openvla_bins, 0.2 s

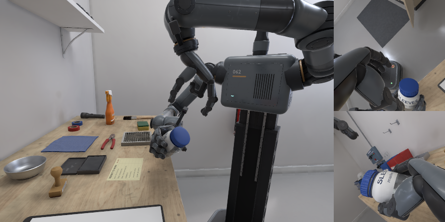R 21 106 506, 40 40 -83, -86 -15 -49, 47, tips 18 17 123, 27 84 125, 6 78 125, -15 75 120. L 60 -19 471, -34 91 23, -94 -34 -4, 78, tips 17 1 124, 28 -94 124, 6 -94 124, -13 -40 66. Camera 339, 2 -98 -21

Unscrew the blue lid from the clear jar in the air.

129 126 127 116 123 119 87 128 128 128 128 128 128 128 128 128 128 127 128 128 128 127 100 205 148 208 128 128 128 128 128 128 128 128 128 128 128 128
